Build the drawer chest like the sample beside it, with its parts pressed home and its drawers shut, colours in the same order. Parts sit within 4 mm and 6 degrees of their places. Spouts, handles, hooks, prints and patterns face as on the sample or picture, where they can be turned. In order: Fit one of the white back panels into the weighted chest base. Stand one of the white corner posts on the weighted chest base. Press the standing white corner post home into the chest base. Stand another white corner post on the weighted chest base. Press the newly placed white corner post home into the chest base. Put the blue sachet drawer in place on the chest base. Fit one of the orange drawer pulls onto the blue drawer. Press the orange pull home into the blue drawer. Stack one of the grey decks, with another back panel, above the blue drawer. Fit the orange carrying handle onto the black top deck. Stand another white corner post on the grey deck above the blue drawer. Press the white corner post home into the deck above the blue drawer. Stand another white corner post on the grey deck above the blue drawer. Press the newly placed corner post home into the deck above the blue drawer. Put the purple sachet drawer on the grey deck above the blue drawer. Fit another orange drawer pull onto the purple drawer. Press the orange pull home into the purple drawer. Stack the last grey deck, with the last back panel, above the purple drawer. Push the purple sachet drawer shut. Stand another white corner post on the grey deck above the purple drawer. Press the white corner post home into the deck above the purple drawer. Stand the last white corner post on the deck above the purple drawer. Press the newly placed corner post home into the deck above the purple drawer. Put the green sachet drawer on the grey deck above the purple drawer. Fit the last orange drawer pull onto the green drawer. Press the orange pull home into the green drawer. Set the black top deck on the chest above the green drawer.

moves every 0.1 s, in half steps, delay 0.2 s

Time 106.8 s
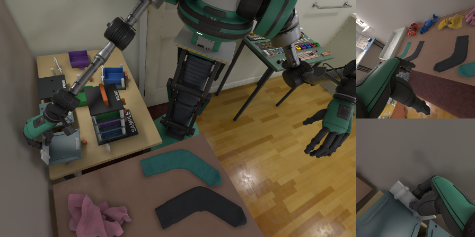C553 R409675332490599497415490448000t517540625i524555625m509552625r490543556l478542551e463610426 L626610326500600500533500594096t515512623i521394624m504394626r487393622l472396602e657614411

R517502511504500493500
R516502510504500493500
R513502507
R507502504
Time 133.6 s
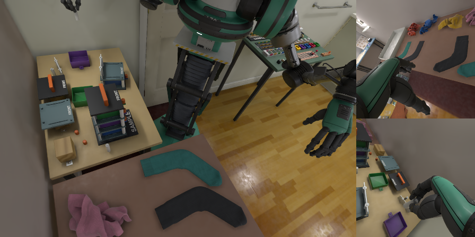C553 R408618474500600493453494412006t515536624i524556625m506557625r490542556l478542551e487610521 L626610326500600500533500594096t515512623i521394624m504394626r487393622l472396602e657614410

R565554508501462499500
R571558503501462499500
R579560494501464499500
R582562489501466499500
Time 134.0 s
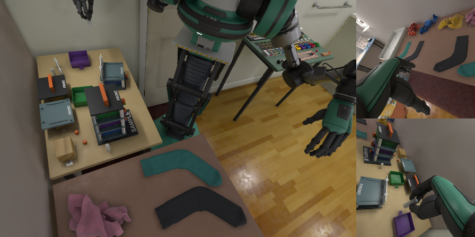C553 R421629477502600494478494403006t515536624i524556625m506557625r490542556l478542551e498613521 L626610326500600500533500594096t515512623i521394624m504394626r487393622l472396602e657614410

R583562484500466500500
R582562480501468501500
R576566477503472500500e558488501
R568572477501476499500i498493497r499501500e544464521
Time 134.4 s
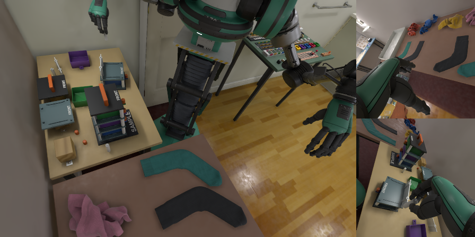C553 R439642474503600495504495400006t515536624i524556625m506557625r490542556l478542551e512614519 L626610326500600500533500594096t515512623i521394624m504394626r487393622l472396602e657614410

R548574486500482500500e525456531
R530572493500490500500e506462528
R513562499e493474521
R503546500e492490508
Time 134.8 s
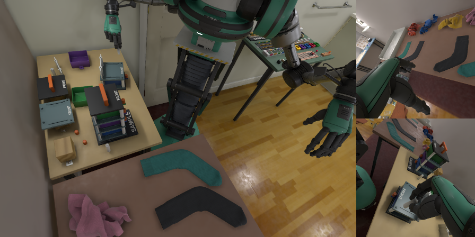C553 R452658470503600497519496402006t515536624i524556625m506557625r490543556l478542551e518607524 L626610326500600500533500594096t515512623i521394624m504394626r487393622l472396602e657614410

R500524500
hold
R500500500500498500500
hold
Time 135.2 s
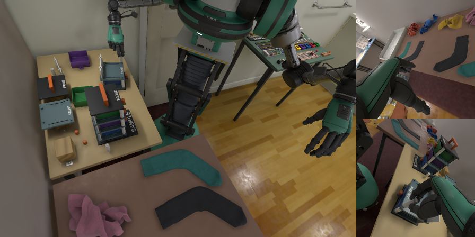C553 R453666470504600497520496402006t515536624i523556625m506557625r490543556l478542551e518605525 L626610326500600500533500594096t515512623i521394624m504394626r487393622l472396602e657614410

R499500499500500500500
hold
R499500501496500501500t500513496e501496501
R497502503494500503500e503490506
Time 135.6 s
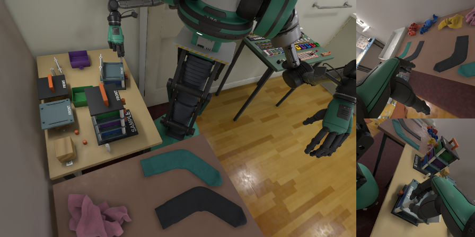C553 R453666470504600497521496402006t515536624i523556625m506557625r490543556l478542551e517606525 L626610326500600500533500594096t515512623i521394624m504394626r487393622l472396602e657614410

R499506504496502501500e501494504
R499508501
R500508500
R500508500
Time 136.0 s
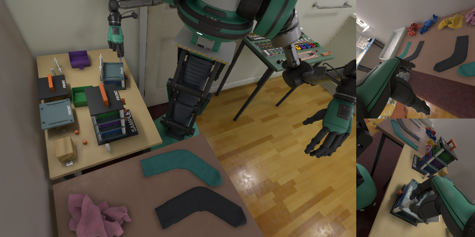C553 R452667470502600494520494402006t515536624i523556625m506557625r490543556l478542551e517605526 L626610326500600500533500594096t515512623i521394624m504394626r487393622l472396602e657614410

R500512500
R500514500
hold
hold
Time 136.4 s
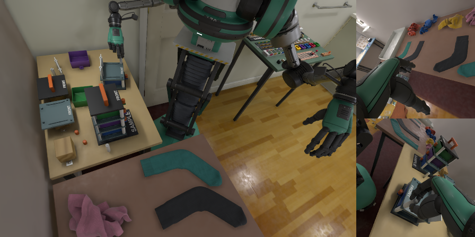C553 R452669470503600494520493402006t515536624i523556625m506557625r490543556l478542551e517605525 L626610326500600500533500594096t515512623i521394624m504394626r487393622l472396602e657614410

R499506501
hold
Rt500510496i499495498m500496498
R500502500t500503499i500498500m500498500
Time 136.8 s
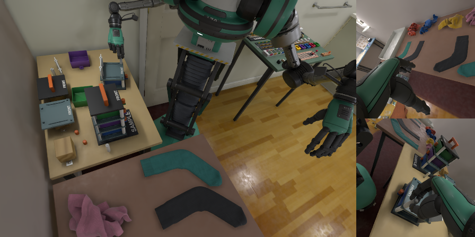C553 R452669470502600494520493402006t514536624i523556625m506557625r490543556l478542551e517605525 L627610326500600500533500594096t515512623i521394624m504394626r487393622l472396602e657614410

R500500500t500499500i500501500m500501500
Rt500499500i500501500m500501500
R499500501t500498500i500502500m500502500
R500498500t500498500i500502500m500502500
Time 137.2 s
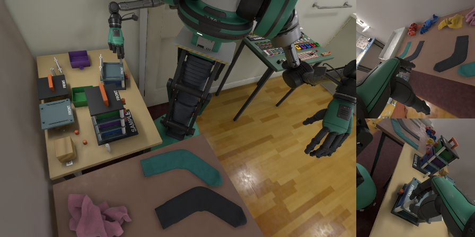C553 R452669470502600494520493402008t514534624i524557625m506558625r490543556l478542551e517605525 L626610326500600500533500594096t515512623i521394624m504394626r487393622l472396602e657614410

Rt500494500i500507500m500506500r500499501l500499501
Rt500492500i500510500m500509500r500500503
R500496500t501494500r500499504l500499504
R500484500r501497504
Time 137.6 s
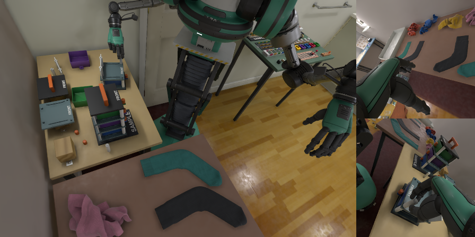C553 R452669470502600494520493402018t514530624i524562625m506563625r490542557l478541551e517605525 L626610326500600500533500594096t515512623i521394624m504394626r487393622l472396602e657614410

R500472500r500498506l501499506
R500466500r500500504l501500503
R500466500r500501503l500500503
R500480500r500500502l500500502
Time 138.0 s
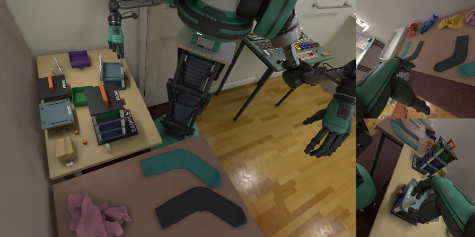C553 R452665470502600494520494402028t515525624i524568625m506568625r490540563l478540557e518604526 L626610326500600500533500594096t515512623i521394624m504394626r487393622l472396602e657614410

hold
hold
R497492503t500496500i500504500m500504500r500500501e501504496
R494486506501500501500t500492500i500508500m501508500l501499501e501508493
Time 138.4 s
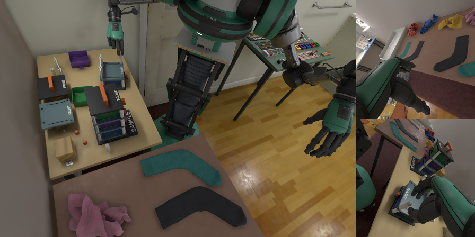C553 R452661470502600494520494402028t515525624i524568625m506568625r490540565l478540559e518603527 L626610326500600500533500594096t515512623i521394624m504394626r487393622l472396602e657614410

R489492514504500501500e499514490
R483504523507498501500m500504500e492512494
R483508525508498503500e493508496
R490508521507500501500e497508494
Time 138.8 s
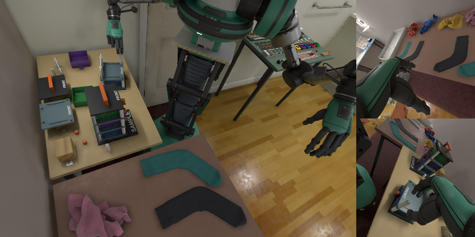C553 R451660473502600496520496402043t515518624i524576625m507576625r490540566l479539560e517605525 L626610326500600500533500594096t515512623i521394624m504394626r487393622l472396602e657614410

R496506513e501506496
Re500504497
hold
hold
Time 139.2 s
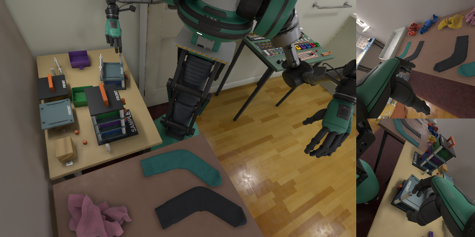C553 R449662477501600500520499402044t515517624i524576625m506576625r490540566l479539560e517606524 L626610326500600500533500594096t515512623i521394624m504394626r487393622l472396602e657614410

R500502500
R500508500
R500510500
R500512500
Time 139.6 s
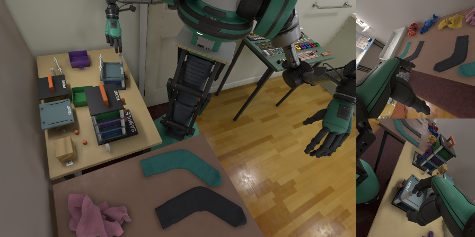C553 R449662477501600500521500402044t515517624i524576625m506576625r490540566l479539560e517606524 L626610326500600500533500594096t515512623i521394624m504394626r487393622l472396602e657614410

R501514501
R501518501
R501522504503500500500i500501501
R500526506
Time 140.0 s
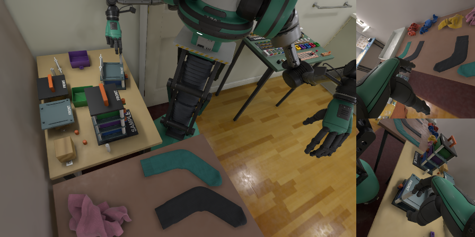C553 R449663476501600499521499402044t515517624i524575624m506576625r490540566l479539560e517607524 L627610326500600500533500594096t515512623i521394624m504394626r487393622l472396602e657614410

R499528507
R497530508i501503502
hold
Ri501504503
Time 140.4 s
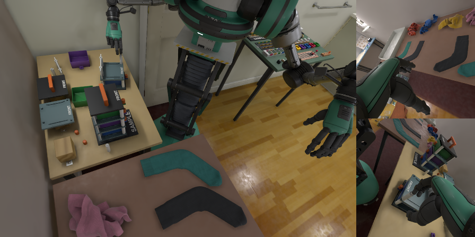C553 R449664476502600497521497402043t515517624i523574624m506576625r490540566l479539560e517607524 L627610326500600500533500594096t515512623i521394624m504394626r487393622l472396602e657614411

Ri501505503
hold
R499528507i501506503
R497520506
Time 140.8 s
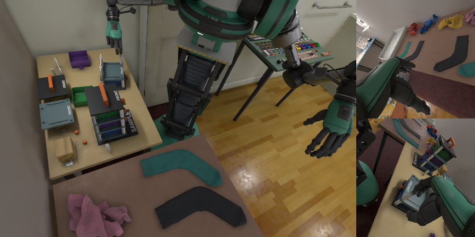C553 R449664476502600497521496402043t515517624i523574625m506576625r490540566l479539560e517607524 L627611326500600500533500594096t515512623i521394624m504394626r487393622l472396602e657614411

R497512503i501506502
R497508500i501506501
R499500499506500503500
R499484499i501506500
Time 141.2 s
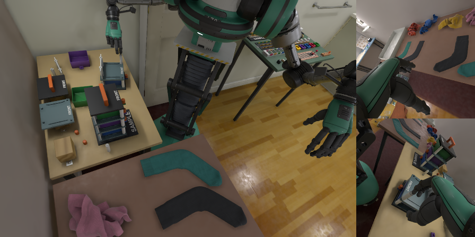C553 R449663477502600498521498402044t515517624i524575626m506576625r490540566l479539560e517607524 L627610326500600500533500594096t515512623i521394624m504394626r487393622l472396602e657614410

R497468492i501504500
R487460470501506499500i500497499
R476466448500512497500
R463480427500518494500i499496499
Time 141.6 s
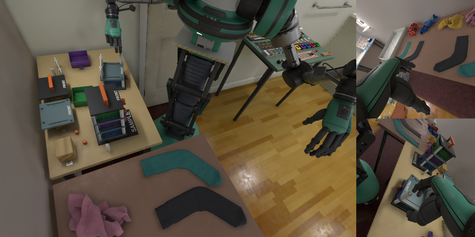C553 R448659475501600500520500402046t515517624i525581627m506576625r490540566l479539560e516606525 L626610326500600500533500594096t515512623i521394624m504394626r487393622l472396602e657614410

R456492414500522494500
R455500407499524493500
R456504408499526493500
R456508408499526493500
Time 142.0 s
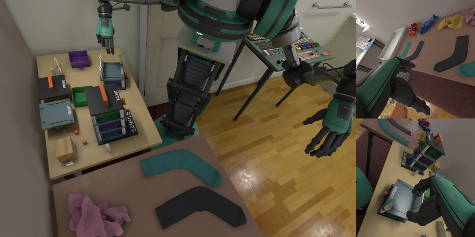C553 R440655459505600499506499400044t515517624i524576625m506576625r490540566l479539560e503613521 L626610326500600500533500594096t515512623i521394624m504394626r487393622l472396602e657614410

R456510408497526494500
R457516410497528494500
R457526412497528494500
R460538418497524494500
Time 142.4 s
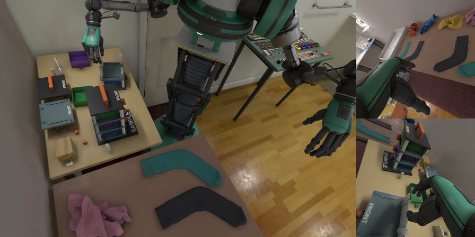C553 R431657439511599497487498401044t515517624i524576625m506576625r490540566l479539560e490620512 L626610326500600500533500594096t515512623i521394624m504394626r487393622l472396602e657614410

R466548427497522494500e476532442
R477558449497516497500
R487564470497510500500
R496558490
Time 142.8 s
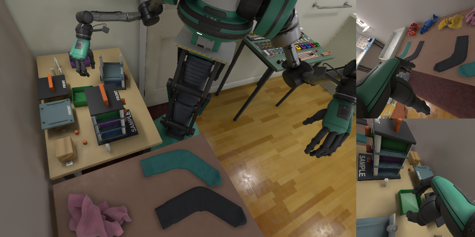C553 R423666422515599494470498404044t515517624i524576625m506576625r490540566l479539560e484626501 L626610326500600500533500594096t515512623i521394624m504394626r487393622l472396602e657614410

R499544499
R501526501
hold
hold
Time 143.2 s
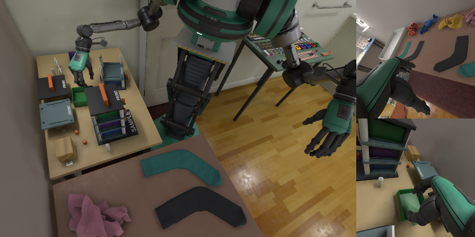C553 R422677420515599492468498405044t515517624i524576625m506576625r490540566l479539560e485627499 L626610326500600500533500594096t515512623i521394624m504394626r487393622l472396602e657614410

hold
L500502500
R500498500 L500506500
Re497510500 L500510500e500512500
